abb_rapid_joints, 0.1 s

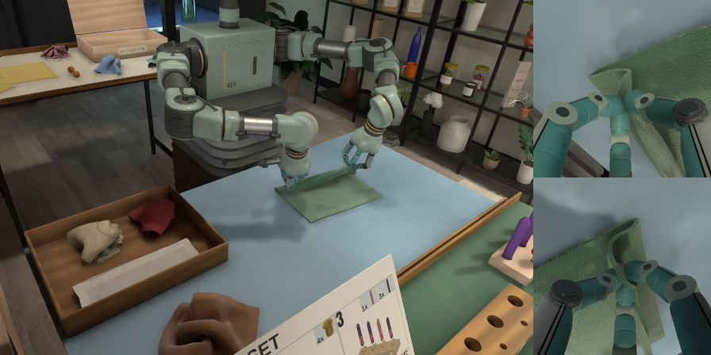R joints 87 28 -92 87 -99 99 82, 478 -75 52, -30 27 -92, -50 77 39, 2, tips 0 -7 148, 14 3 149, -3 6 148. L joints 98 22 -111 75 -99 109 8, 512 150 59, -33 3 -94, 94 -8 -33, 1, tips 0 11 145, 4 -5 143, -7 -6 145. Torso joints 284. Base. Camera 1200 -778 712, -64 54 -54, 61 79 6
T_ROB_R: MoveAbsJ [87.4,27.8,-92.5,87.1,-99.1,98.5,82.4], vmax, fine, tool0;
T_ROB_R: g_MoveTo 2.0;
T_ROB_R: Set_thumb [0.0,-6.9,147.6];
T_ROB_R: Set_index [13.7,2.8,149.0];
T_ROB_R: Set_middle [-2.7,5.5,148.0];
T_ROB_L: MoveAbsJ [98.5,22.3,-110.7,74.8,-99.3,108.7,8.2], vmax, fine, tool0;
T_ROB_L: g_MoveTo 1.5;
T_ROB_L: Set_thumb [0.0,11.0,145.5];
T_ROB_L: Set_index [4.0,-4.6,142.8];
T_ROB_L: Set_middle [-6.6,-6.2,145.0];
Set_torso [283.6];
Set_base [0.0,0.0,0.0];

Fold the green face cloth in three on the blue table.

T_ROB_R: MoveAbsJ [87.1,25.0,-94.5,80.4,-97.7,101.5,76.4], vmax, fine, tool0;
T_ROB_R: g_MoveTo 18.8;
T_ROB_R: Set_thumb [0.0,12.6,136.2];
T_ROB_R: Set_index [-15.3,-8.9,130.5];
T_ROB_R: Set_middle [19.2,-10.7,130.1];
T_ROB_L: MoveAbsJ [96.5,18.4,-113.0,65.9,-98.3,111.6,1.5], vmax, fine, tool0;
T_ROB_L: g_MoveTo 0.0;
T_ROB_L: Set_thumb [0.0,-3.1,137.7];
T_ROB_L: Set_index [-7.9,3.8,133.7];
T_ROB_L: Set_middle [8.6,5.5,133.1];
Set_base [0.0,-0.2,0.0];
